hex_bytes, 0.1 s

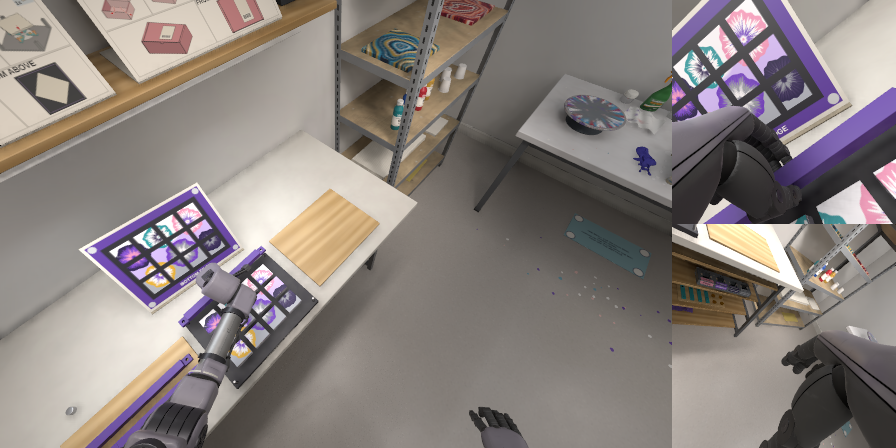R 323 774 -83, 16 99 -3, 3 3 100, 96, tips 15 -12 123, 26 105 124, 5 106 125, -16 106 122, -40 102 103. L -367 884 332, -1 100 1, 76 2 -65, 18, tips 15 -30 124, 22 -63 125, 5 -63 125, -12 -43 56, -28 -40 51. Base. Camera 956, 0 85 53, 100 0 0

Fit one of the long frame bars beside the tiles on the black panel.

80080080080080080000080080080080080080080080080080080080080080080080D8008187FE80081CF73800800800800800800800800800800800800800800800800800800
